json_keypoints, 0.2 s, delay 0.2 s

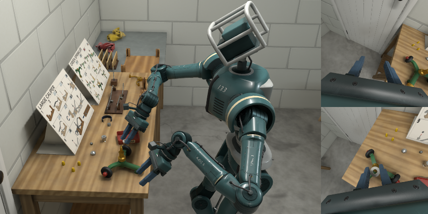R 518 -15 149, 56 27 -78, 45 -89 1, 27. L 470 287 189, 71 6 -70, 9 -100 0, 56. Base. Camera 540 1347 1111, -11 -86 -51, -99 12 1
{"right": {"points": [451.1, -47.7, 243.1, 507.9, 6.2, 149.2, 529.0, -35.8, 149.6]}, "left": {"points": [384.9, 280.2, 272.8, 473.5, 249.5, 188.9, 467.0, 325.1, 188.6]}, "base": [0.0, 0.0, 0.000]}

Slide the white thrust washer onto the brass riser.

{"right": {"points": [472.6, -37.8, 238.9, 531.5, 11.9, 145.0, 548.4, -21.8, 145.3]}, "left": {"points": [385.1, 280.3, 272.8, 473.8, 249.6, 188.9, 467.2, 325.2, 188.6]}}
